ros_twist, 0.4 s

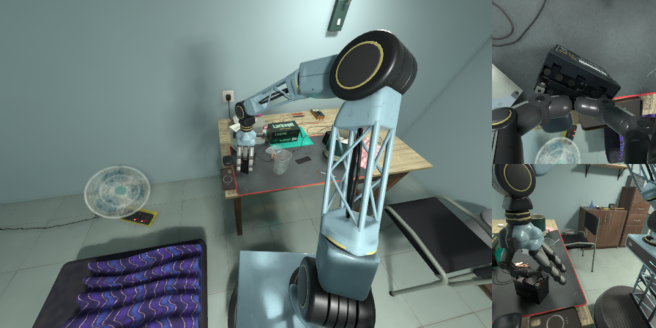R 667 232 846, -3 3 -100, -100 0 3, 2, tips 0 -15 158, 30 112 167, 0 10 160, -30 113 166. Base. Head 2 48. Camera 19 206 1497, 67 2 -74, 3 -100 0

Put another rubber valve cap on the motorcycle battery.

twist: {linear: {x: 0.000, y: 0.002, z: 0.005}, angular: {x: -0.07, y: 0.00, z: 0.02}}
gripper: {position: 0.000}
thumb: {thumb_x: 0.000, thumb_y: 0.000, thumb_z: 0.000}
index: {index_x: 0.000, index_y: -0.001, index_z: -0.001}
middle: {middle_x: 0.000, middle_y: 0.000, middle_z: 0.000}
ring: {ring_x: 0.000, ring_y: 0.000, ring_z: 0.000}
cmd_vel: {linear: {x: 0.000, y: 0.000}, angular: {z: 0.000}}
head: {pan: 0.00, tilt: 0.00}
